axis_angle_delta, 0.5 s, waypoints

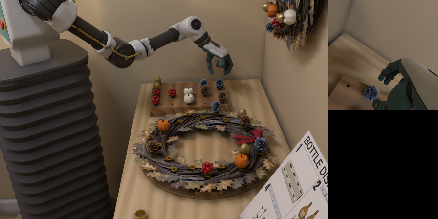R 640 -248 82, 0 0 -100, 77 -64 0, 39, tips 15 20 124, 24 74 126, 6 74 126, -10 40 66, -21 39 60. Base. Camera -326 -1401 721, 45 75 -47, 84 -54 -6

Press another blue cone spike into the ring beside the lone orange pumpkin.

position: 0.0 -0.3 -2.1; rotation: 0.73 -0.65 0.19 0.1; gripper: 3.9; thumb: 0.0 -0.1 0.0; middle: 0.0 0.0 0.0; ring: 0.0 0.0 0.0; little: 0.0 0.0 0.0
base: 0.0 0.0 0.0
